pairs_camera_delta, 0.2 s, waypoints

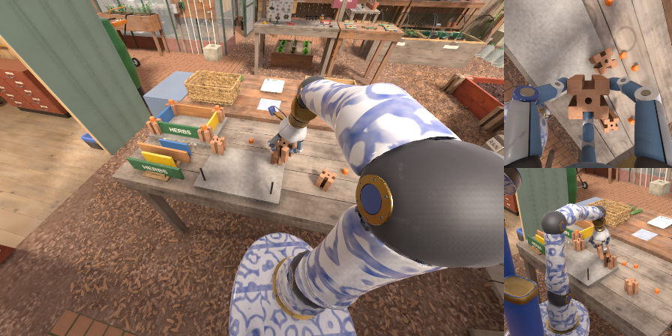R 118 -84 626, -10 36 93, 94 -26 20, 52, tips 0 -38 146, 33 20 146, -21 13 144. Base. Camera 642, 0 -64 -77

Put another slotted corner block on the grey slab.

position x=+1 y=+26 z=-20 rotation rx=-2.7 ry=-5.9 rz=-6.7 grip=-15 thumb thumb_x=+1 thumb_y=+22 thumb_z=-7 index index_x=-22 index_y=-28 index_z=-13 middle middle_x=+3 middle_y=-2 middle_z=-1 | base forward=+0 left=-1 turn_left=+0.0
